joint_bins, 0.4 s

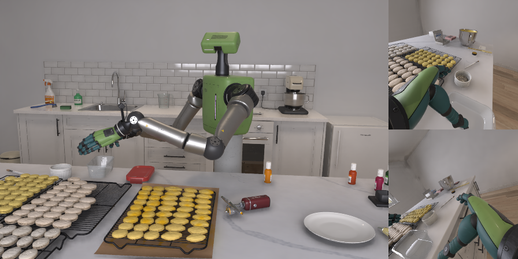R joints 20 28 -27 104 8 -28 94, 645 -120 93, 53 77 -34, 85 -49 21, 96, tips 15 -29 113, 21 122 114, 4 123 115, -13 123 111, -29 119 91. L joints 52 32 -41 86 44 -54 64, 717 132 133, 24 -62 -74, -96 -26 -9, 96, tips 15 24 117, 21 -117 118, 4 -118 119, -12 -118 115, -28 -114 95. Camera 937 1646 512, -40 -90 -20, -91 40 1

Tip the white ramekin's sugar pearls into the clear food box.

128 128 128 128 128 128 128 255 128 128 128 128 128 128 128 128 128 128 128 128 128 128 128 136 92 129 101 57 109 192 254 128 128 128 128 128 128 128 128 128 128 128 128 128 128 128
